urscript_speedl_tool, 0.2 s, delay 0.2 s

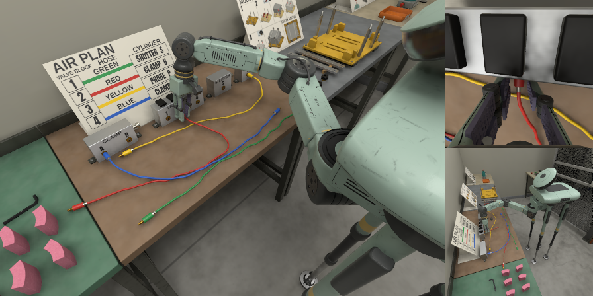R -161 568 695, -14 98 -15, 69 20 69, 24. Base. Camera 608, -2 74 67, 100 2 0

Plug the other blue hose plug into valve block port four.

speedl(in_tool([-0.013, 0.014, -0.166, -0.05, 0.06, 0.16]), a=5)
rq_move(203)
set_base([0.000, 0.000, 0.00])
